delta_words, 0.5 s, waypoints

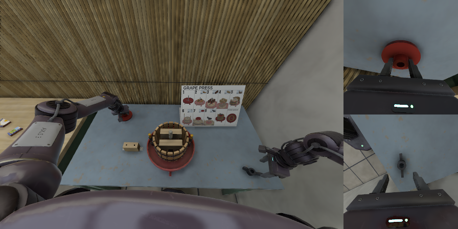R 456 611 147, 0 100 0, 38 0 92, 66. L -373 704 567, -9 92 38, -97 0 -23, 41. Base. Camera 733, 0 78 62, 100 0 0

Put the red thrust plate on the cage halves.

R right 0 L right 122 up 130 near 86 cw 15 close 10 B500500500
